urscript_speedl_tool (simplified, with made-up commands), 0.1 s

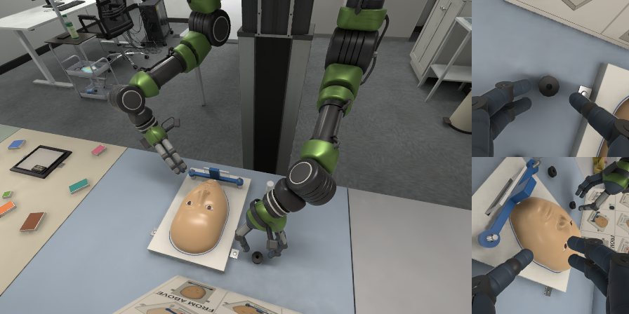R -190 503 443, 58 58 -58, 18 -78 -60, 39, tips 0 -29 146, 12 28 147, -12 28 147. L 30 574 227, -14 96 -24, -99 -13 7, 43, tips 0 31 145, 12 -30 146, -12 -29 146. Base. Camera 1425, -3 72 69, 100 5 0

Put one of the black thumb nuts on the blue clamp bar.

right: speedl(in_tool([0.000, 0.000, 0.000, 0.00, 0.00, 0.00]), a=5)
right: rq_move(175)
right: set_thumb([0.000, 0.000, 0.000])
right: set_index([0.000, 0.000, 0.000])
right: set_middle([0.000, 0.000, 0.000])
left: speedl(in_tool([0.017, 0.001, 0.057, 0.30, -0.55, 0.00]), a=5)
left: rq_move(168)
left: set_thumb([0.000, 0.000, 0.000])
left: set_index([0.000, 0.000, 0.000])
left: set_middle([0.000, 0.000, 0.000])
set_base([0.000, 0.000, 0.00])
